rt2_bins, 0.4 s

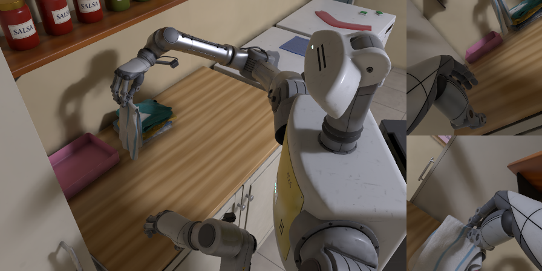R 580 -414 254, 31 38 -87, 48 73 49, 0, tips 18 48 132, 27 60 136, 5 59 136, -11 52 132. L 398 -33 90, 27 -15 -95, -82 48 -31, 59, tips 13 -13 134, 25 -89 135, 7 -89 135, -12 -89 131. Base. Camera 267 475 915, 5 -74 -67, -100 -6 0

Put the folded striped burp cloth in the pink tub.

0 150 109 127 129 127 127 255 128 128 128 128 128 128 128 128 128 128 128 128 128 128 128 128 128 128 109 128 128 128 128 128 128 128 128 128 128 128 128 128 128 128
